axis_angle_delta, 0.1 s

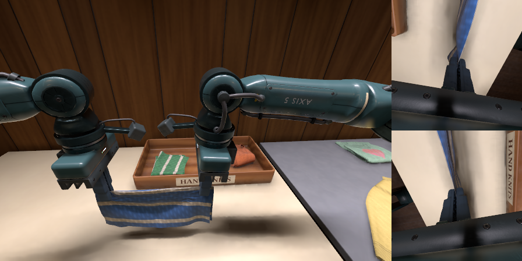R 359 -40 944, 0 9 -100, 100 -1 0, 2. L 359 164 943, 0 -1 -100, -100 1 0, 3. Base. Camera 120 -6 1211, 88 -6 -47, -7 -100 0

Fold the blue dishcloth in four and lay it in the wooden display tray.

right position: 0.0 0.0 0.0; rotation: -0.77 0.08 0.63 0.1; gripper: 0.1
left position: 0.0 0.0 0.0; rotation: 0.87 0.27 0.42 0.1; gripper: 0.0
base: 0.0 0.0 0.0
